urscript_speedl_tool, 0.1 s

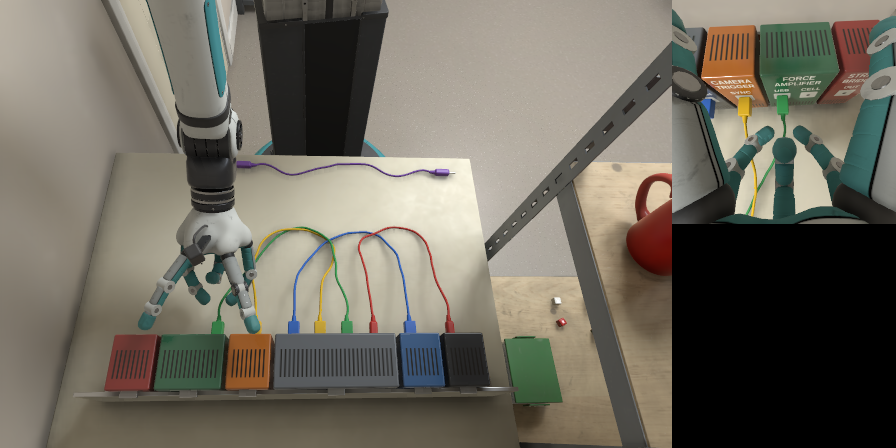R -147 668 188, -2 72 -70, -56 56 60, 94, tips 0 -124 123, 112 -36 129, 12 16 147, 13 -17 93, -20 -6 146. Base. Camera 756, 5 90 43, 100 -6 0

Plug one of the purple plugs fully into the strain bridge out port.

speedl(in_tool([-0.040, 0.047, -0.109, -0.25, 0.34, 0.45]), a=5)
rq_move(103)
set_thumb([0.000, 0.000, 0.000])
set_index([0.000, 0.000, 0.000])
set_middle([0.000, 0.000, 0.000])
set_ring([0.000, 0.000, 0.000])
set_little([0.000, 0.000, 0.000])
set_base([0.000, 0.000, 0.00])
